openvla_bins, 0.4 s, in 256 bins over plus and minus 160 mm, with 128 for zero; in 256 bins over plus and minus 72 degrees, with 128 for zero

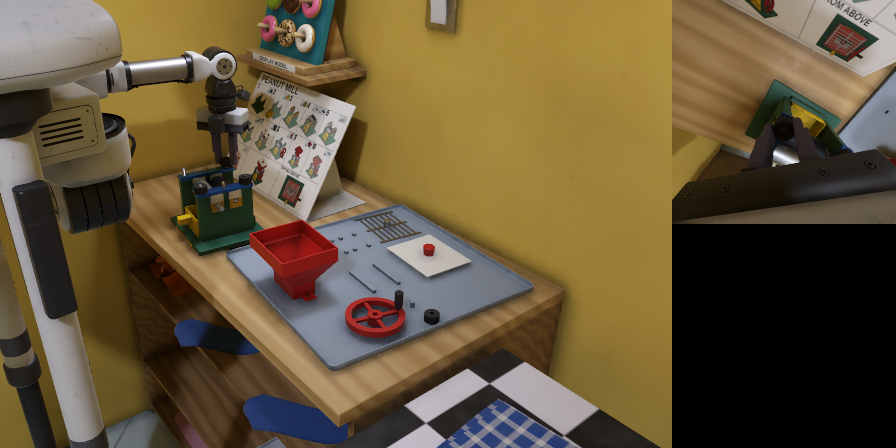R -259 -154 1485, -1 89 46, 97 12 -23, 26. Base. Camera 693, 1 -89 -46

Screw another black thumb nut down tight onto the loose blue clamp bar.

128 128 128 127 202 165 0 128 128 128
